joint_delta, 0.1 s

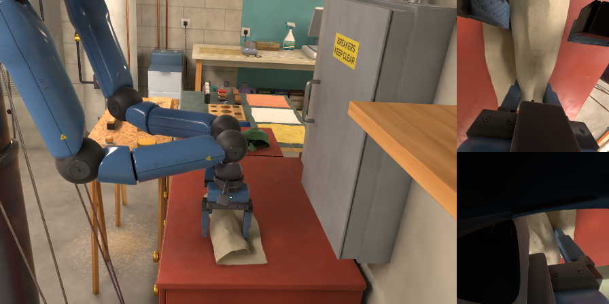R joints -12 10 90 0 -100 -79, 488 -133 950, 0 -1 -100, 100 0 0, 89. L joints -31 18 78 0 -96 -59, 480 -27 950, 0 0 -100, -100 0 0, 45. Torso joints 844. Base. Camera 417 -979 1530, 7 91 -40, 100 -5 6

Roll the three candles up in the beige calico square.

R500502498500501500500 L502500491502508498493 B500500500
